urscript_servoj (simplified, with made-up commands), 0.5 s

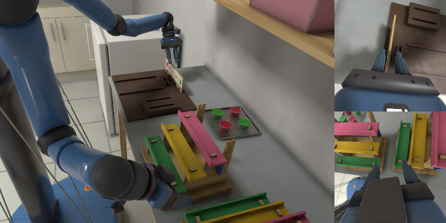R joints 58 6 113 47 -105 -64, 423 -468 198, 66 29 -70, 41 -91 0, 64. L joints 33 40 51 35 -105 71, 589 395 123, 10 -60 -80, -99 -16 0, 29. Torso joints 724. Base. Camera 300 -854 738, 17 78 -60, 98 -18 5
right: servoj([1.0173, 0.1124, 1.9677, 0.8264, -1.8276, -1.1086])
right: rq_move(80)
left: servoj([0.5699, 0.6917, 0.8988, 0.6111, -1.8271, 1.2469])
left: rq_move(177)
set_torso([0.724])
set_base([0.000, 0.000, 0.0000])

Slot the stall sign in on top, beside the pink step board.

right: servoj([1.0171, 0.1118, 1.9658, 0.8258, -1.8265, -1.1096])
left: servoj([0.5596, 0.6931, 0.8406, 0.6054, -1.7748, 1.2225])
set_base([0.000, 0.000, -0.0002])
